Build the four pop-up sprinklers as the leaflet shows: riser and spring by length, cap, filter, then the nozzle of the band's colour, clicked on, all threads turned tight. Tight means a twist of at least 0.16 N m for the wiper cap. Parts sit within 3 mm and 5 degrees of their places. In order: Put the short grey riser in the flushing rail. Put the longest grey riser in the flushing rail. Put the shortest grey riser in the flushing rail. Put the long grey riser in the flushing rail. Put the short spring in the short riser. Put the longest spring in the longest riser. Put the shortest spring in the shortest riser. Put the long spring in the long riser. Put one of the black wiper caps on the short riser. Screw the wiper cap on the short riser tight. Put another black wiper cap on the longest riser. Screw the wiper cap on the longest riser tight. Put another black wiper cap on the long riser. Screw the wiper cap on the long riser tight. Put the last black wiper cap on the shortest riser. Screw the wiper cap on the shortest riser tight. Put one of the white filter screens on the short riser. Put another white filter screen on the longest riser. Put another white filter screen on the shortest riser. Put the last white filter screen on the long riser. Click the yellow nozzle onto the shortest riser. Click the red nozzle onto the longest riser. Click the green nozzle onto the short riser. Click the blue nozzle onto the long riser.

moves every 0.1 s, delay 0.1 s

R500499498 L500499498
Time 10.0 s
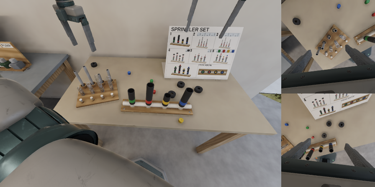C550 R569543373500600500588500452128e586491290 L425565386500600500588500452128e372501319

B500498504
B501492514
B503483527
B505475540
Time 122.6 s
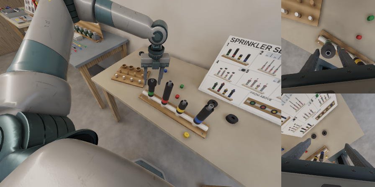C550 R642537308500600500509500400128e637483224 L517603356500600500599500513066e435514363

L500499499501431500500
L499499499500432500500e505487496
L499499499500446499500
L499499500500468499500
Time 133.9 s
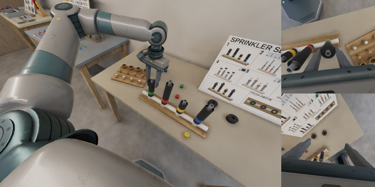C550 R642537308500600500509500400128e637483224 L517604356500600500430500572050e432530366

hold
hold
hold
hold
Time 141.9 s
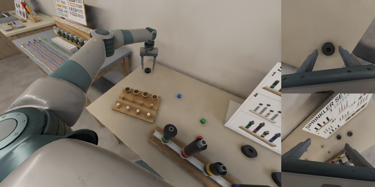C550 R642538308500600500509500400128e637483223 L516633430500600500400500508078e457551369

L499514499
R499499499 L499506499
hold
hold
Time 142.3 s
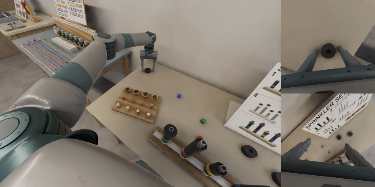C550 R641538308500600500509500400128e637483223 L516638430500600500400500508078e458555369

hold
hold
hold
L498499498
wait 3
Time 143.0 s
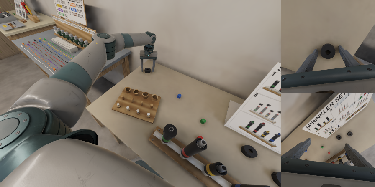C550 R641538308500600500509500400128e637483223 L515638430500600500400500508078e457555369

L500499499500499500466
hold
hold
L499499499
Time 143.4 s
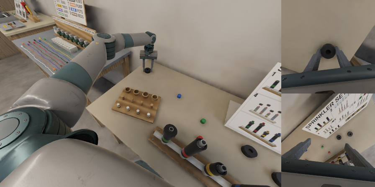C550 R642538308500600500509500400128e637483223 L516638430500600500400500508051e457555369

L499497499
L499486498501499500492
L500473496501497500500
L503463486500491500500
Re499501504 L506461473499485500500e487475501
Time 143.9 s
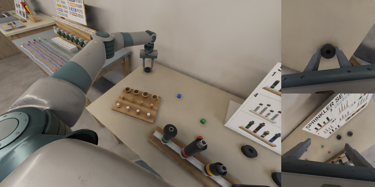C550 R641538308500600500509500400128e637483223 L515635429500600501400500506051e456553369

L509465461499480500500
L512468453499478500500
L513473448499477500500
L514475446499477500500
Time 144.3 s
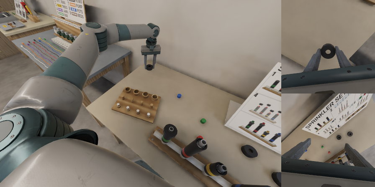C550 R642538308500600500509500400128e637483223 L518623419500600501401500486051e449544369

L513478445499477500500e491483498
L514479445499477500500
L514480445499477500500
L514481444499476500500
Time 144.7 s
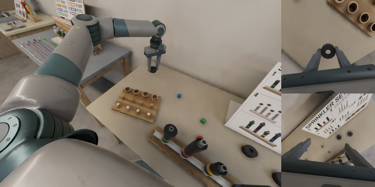C550 R642537308500600500509500400128e637483223 L523614401500600501409501460051e444537369

L514482444499476500500
L514483444499477500500e508484498
L514483444499477500500
L515483444499477500500
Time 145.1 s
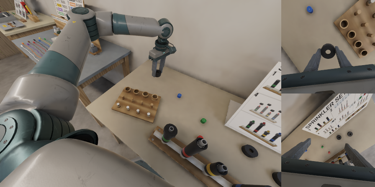C550 R642537308500600500509500400128e637483224 L528608382500600501423501436051e444532368

L515483443499477500500
L515483443499477500500
L514484444499477500500
L514484444499477500500e524481495
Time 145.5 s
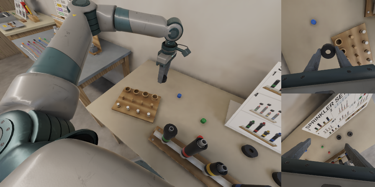C550 R642537308500600500509500400128e637483224 L533603363500600501444501417051e449526367

L514484444499477500500
L514484444499477500500
L514485444499477500500
L514485444499477500500
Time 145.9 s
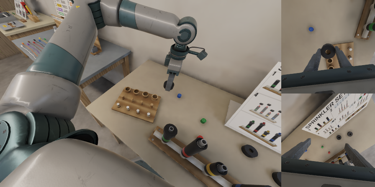C550 R642537308500600500509500400128e637483224 L538598344500600501468501405051e457519365

L514485444499477500500e533477488
L514485444499477500500
L514485444500477500500
L514485444500477499500
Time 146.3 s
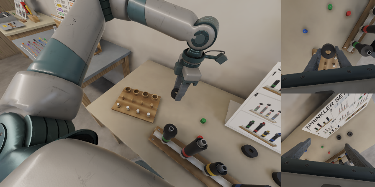C550 R642537308500600500509500400128e637483224 L543593325500600501495501400051e468511361

L513485444500476499500
L513485444499476499500
L513486444499477500500e537474472
L514486444499477500500
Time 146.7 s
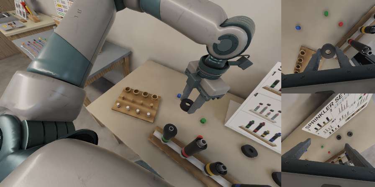C550 R642537308500600500509500400128e637483224 L548588306500600501524501403051e481502353

L514486444499477500500
L513486445499477500500
L511488453499481499500
L508490463499485499500
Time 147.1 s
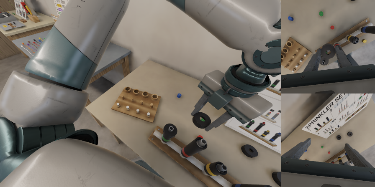C550 R642537309500600500509500400128e636483224 L553583287499600501549501413051e494492342

L504494478499491499500
L501496489
hold
L499499499500500500500
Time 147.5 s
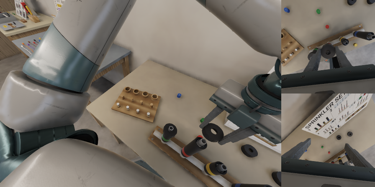C550 R641537309500600500509500400128e636483225 L556581277500600500561500420051e499488335

hold
L497500499
L491500494
L485501490
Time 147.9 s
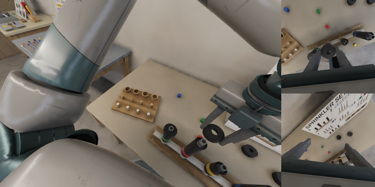C550 R641537309500600500509500400128e636483224 L556581277500600500561500421051e499488335

L482503487
L482506487
L487509490
L492511494
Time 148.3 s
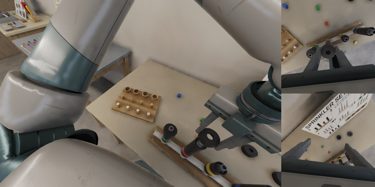C550 R641537309500600500509500400128e636483224 L551582273500600500561500420051e499486334

L496509498e504502500
L498507499
L498504500
L498503500
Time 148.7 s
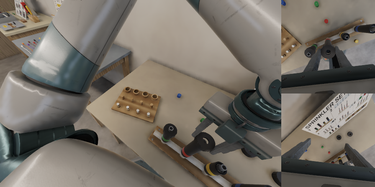C550 R641537309500600500509500400128e636483224 L549586272500600500561500420051e500487333

L498503500
L499503499
L499505499
L499505499
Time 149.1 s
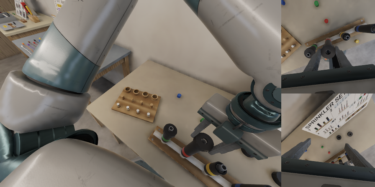C550 R641537309500600500509500400128e637483224 L549587272500600500561500420051e501487334

L499504500
hold
L499502500
hold
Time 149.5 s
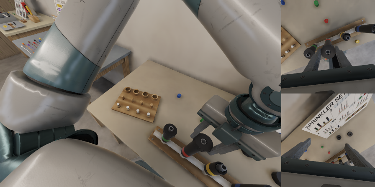C550 R641537309500600500509500400128e637483224 L549588272500600500561500421051e502488333

hold
L499496500
L498490499
L498490499
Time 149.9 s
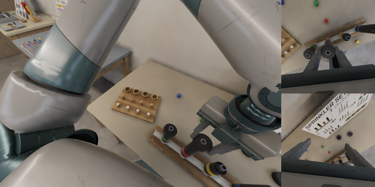C550 R641538309500600500509500400128e636483224 L549589272500600500561500420051e501488334

L498494499
L499498500
L499501500
L499502500
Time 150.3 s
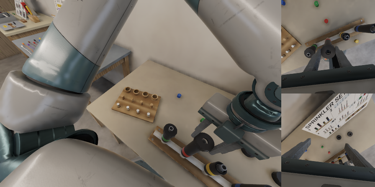C550 R641537309500600500509500400128e637483224 L549586272500600500561500420051e501487334

L498503500
L498504500
L498506500
hold
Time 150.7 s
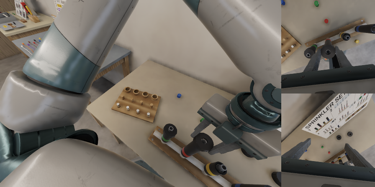C550 R641537309500600500509500400128e637483224 L549588272500600500561500420051e501488334

L499502499
L499500499
hold
hold
hold
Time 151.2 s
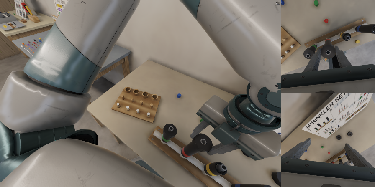C550 R641537309500600500509500400128e636483224 L549589272500600500561500420051e502488334

hold
L498499500
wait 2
L499502500
L499503500500503500500
L499503500500521500500
L498502500500542500500
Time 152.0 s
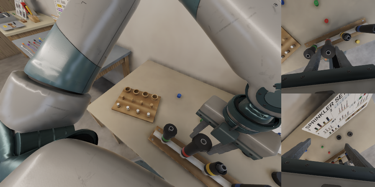C550 R641537309500600500509500400128e637483224 L549589272500600500560500420051e502489334

L498500500500558500500e505528516
L498500500500564500500
L498501500500565500500
L498501501500565500500
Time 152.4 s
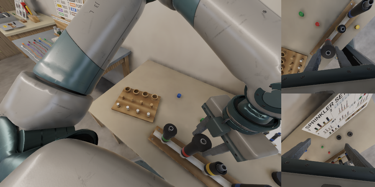C550 R641537309500600500509500400128e636483224 L549589272500600500507500400051e503496338

L498501501500565500500e506528512
L498501501500565500500
L498501501500565500500
L498501501500565500500
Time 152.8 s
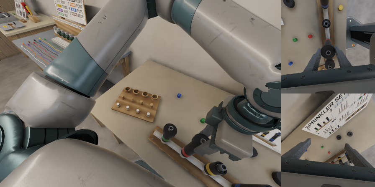C550 R641537309500600500509500400128e636483225 L549590273500600500429500430051e506508344

L498500501500566500500
L498500501500566500500
L498500501500566500500e505525506
L498500501500565500500
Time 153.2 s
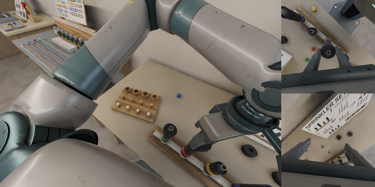C550 R641537309500600500509500400128e636483225 L549590272500600500400500500051e508517346

L499500501500565500500
L499500501501565500500
L499500501501565500500
L499500501500562500500
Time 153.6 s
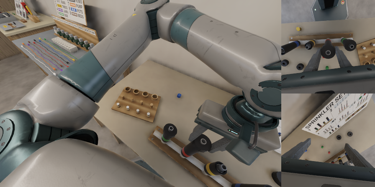C550 R641537309500600500509500400128e636483224 L549590272500600500422500562051e510523347

L499500501500544500500
hold
L499500501501508500500
hold
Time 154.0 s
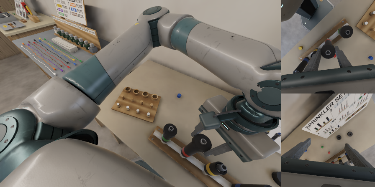C550 R641537309500600500509500400128e636483224 L549590272500600500468500595051e511529348

hold
L499499500500500500500
hold
hold
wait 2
